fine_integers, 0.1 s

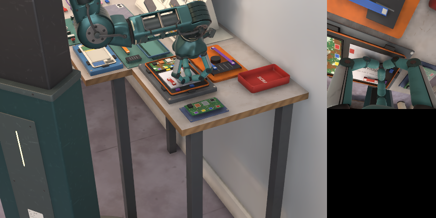R 342 -193 20, 0 0 -100, -77 -64 0, 11, tips 0 -15 136, 11 6 136, -12 7 136. Base. Camera -898 -744 836, 74 38 -56, 44 -90 -4
34175,-19319,1982,28415,-13314,19,1122,0,-1506,13585,1114,643,13627,-1195,690,13630,0,0,0

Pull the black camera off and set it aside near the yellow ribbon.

34161,-19291,1894,28429,-13299,12,0,0,-1406,13486,764,543,13477,-845,590,13430,-9,0,0
